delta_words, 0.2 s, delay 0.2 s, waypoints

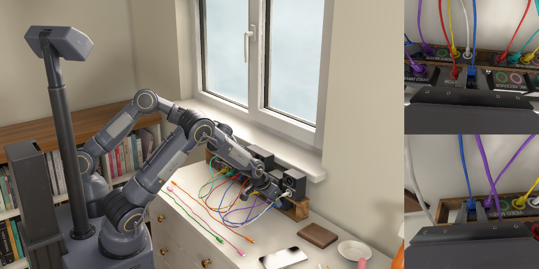R 248 877 1389, 45 84 30, -54 0 84, 20. L 151 811 1534, 45 85 29, -55 0 84, 20. Base. Camera 927, -2 39 92, 100 4 0

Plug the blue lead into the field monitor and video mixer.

R right 9 up 4 away 5 tipaway 1 tipright 2 close 20 L right 12 up 3 away 9 tipaway 1 tipright 2 close 20 B501500500
